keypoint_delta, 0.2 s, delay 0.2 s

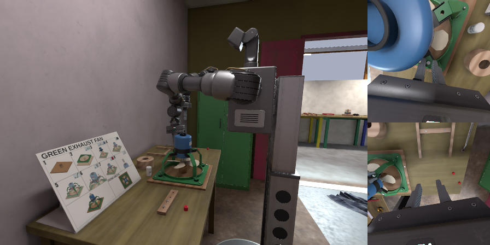R 12 157 1326, 0 100 0, 8 0 100, 36. L -42 295 1078, 8 99 -14, -96 11 24, 16. Base. Camera 459, 0 14 99, 100 0 0

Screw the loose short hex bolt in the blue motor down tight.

R500500500 L501501500507495468493505532 B500500500
